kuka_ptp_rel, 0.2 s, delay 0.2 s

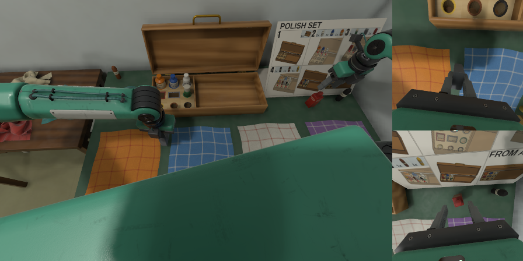R joints 53 99 -71 103 90 -61 11, 430 -644 905, 18 -1 -98, -9 -100 0, 50. L joints 80 25 -103 122 69 -80 80, 413 29 858, 7 -3 -100, -35 -94 0, 23. Torso joints 638. Base. Head -15 62. Camera 116 -19 1409, 45 -12 -88, -26 -97 0

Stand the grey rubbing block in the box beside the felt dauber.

L: PTP_REL {A1 1.75, A2 0.18, A3 1.43, A4 0.76, A5 2.53, A6 -0.80, A7 -3.29}
L: GRIP(0.0)
